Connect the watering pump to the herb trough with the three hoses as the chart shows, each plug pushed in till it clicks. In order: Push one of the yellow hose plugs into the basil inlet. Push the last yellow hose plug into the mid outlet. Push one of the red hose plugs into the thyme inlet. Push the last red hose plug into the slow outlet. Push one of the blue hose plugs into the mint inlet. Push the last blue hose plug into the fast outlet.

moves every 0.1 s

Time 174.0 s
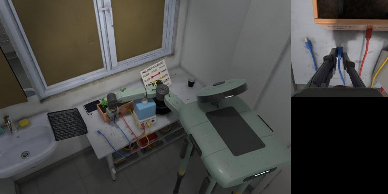C544 R437830525493599508582501557016e530766537

R495528509
R497520504
R498509501
hold
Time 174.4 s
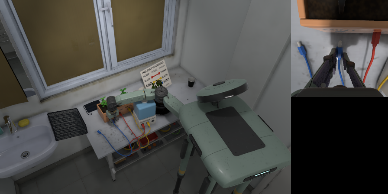C544 R436838527494599508582500557016e528771537

R500499500
hold
R500500501500499499500
R497500506
R494500510500499499500
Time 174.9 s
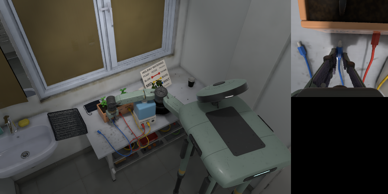C544 R435838528494600508582500557016e528771536

R494500511
R494500509
R495500508
R496500506
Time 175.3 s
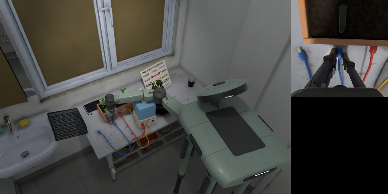C544 R432837532495600508582499558016e526772535

R498500504
R499500502500500500500
hold
hold
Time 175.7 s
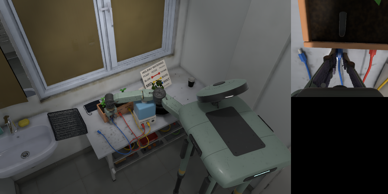C544 R432837533495600508581499558016e525772534

R498500504
R497500506
R496500508
R496500507
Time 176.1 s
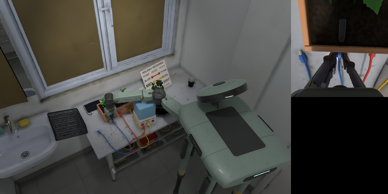C544 R431837534496600507581499558016e524773533

R495500508
R494501510
hold
hold
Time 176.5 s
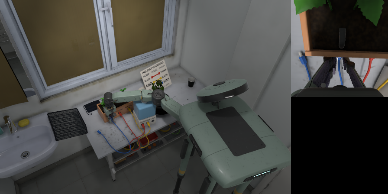C544 R430837535496600507581499558016e523773532

R499500504
R500500502
R501500500
R501500499
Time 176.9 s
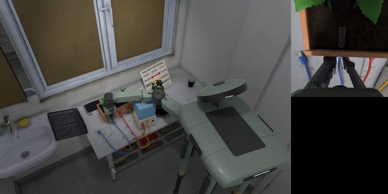C544 R430837535495600507581500558016e524773533

hold
hold
hold
R501500500500500500513
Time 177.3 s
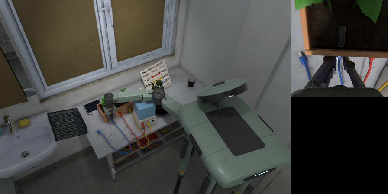C544 R430838535495600508581500558016e524773533

hold
hold
hold
hold
hold
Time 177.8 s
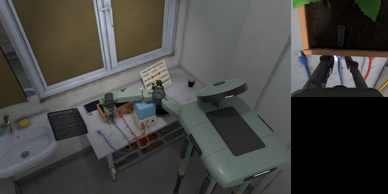C544 R431838535495600508581500558029e524773533

R501495498
R503487496
R504483494500498500500
R504484493501495501500
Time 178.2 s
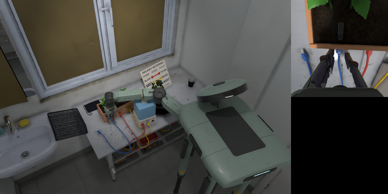C544 R432834534495600508581500558029e525770534

R505488491502490502503
R506492489503485503500
R506495487503482503504
R507496488503481504500
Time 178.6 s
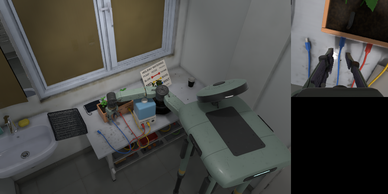C544 R434829530490599510570500572033e530767538

R506497490503484504500
R504498493502489503500
R502499496501494501500
hold
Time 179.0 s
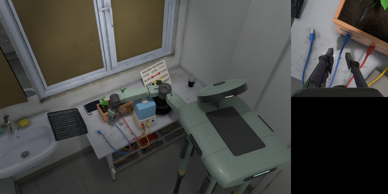C544 R436828526482598511553500585033e535766541

R500500499499499500500
hold
hold
B499501499
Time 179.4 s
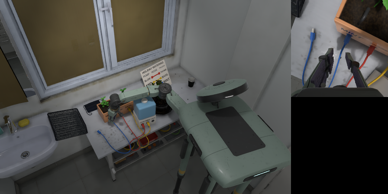C544 R436828526482598510552500585033e535766541

B497506498
R500500500 B494512495
B491518493
B488523491
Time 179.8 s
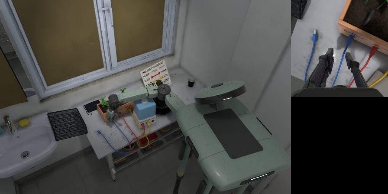C544 R433828524482598511554501584033e533766538

B485528489
B483533486
B481536485
B480538485
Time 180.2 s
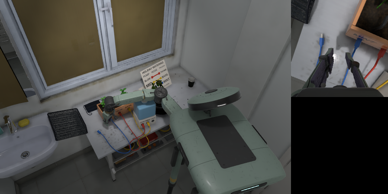C544 R426828519483598511557501582033e527766530

B479541484
B479542483
B478542482
B479540484
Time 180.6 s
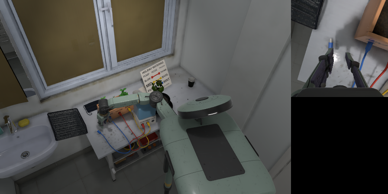C544 R418828514483598512561500579033e518766519

B480538485
B482535486
B484532487
B486527489
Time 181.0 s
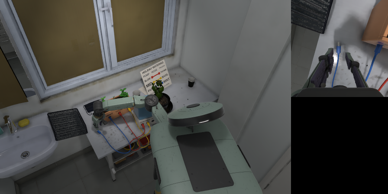C544 R410828509484598513564500577033e511766510

B488522491
B491517493
B495510495
B498504498
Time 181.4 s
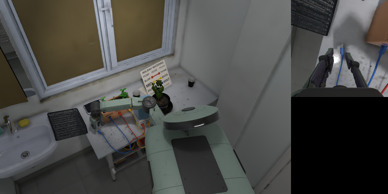C544 R407828508484598513566500575033e507766506

hold
hold
hold
hold
R503509500
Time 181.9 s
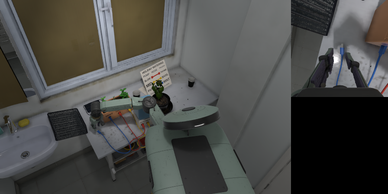C544 R407828508484598513566500575033e507766506

R505519501500500500497
R508529502
R508532502
R506531501
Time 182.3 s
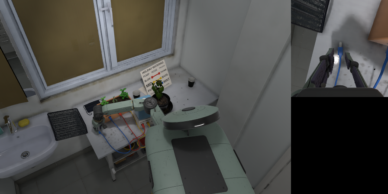C544 R410837508484598513566500575030e509771508

R503524501
R501515500
R500507500
R500503500
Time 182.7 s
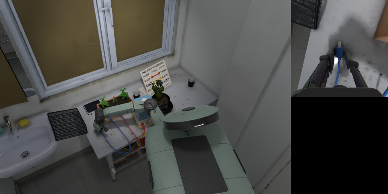C544 R411846508484598513566501575030e510774509

hold
R500503500501501500470
hold
hold
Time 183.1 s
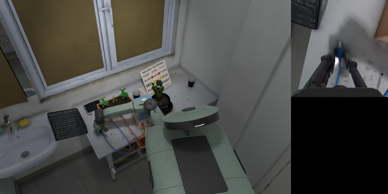C544 R410846508484598514566501575025e510774509

R501503501500500499500
hold
hold
hold
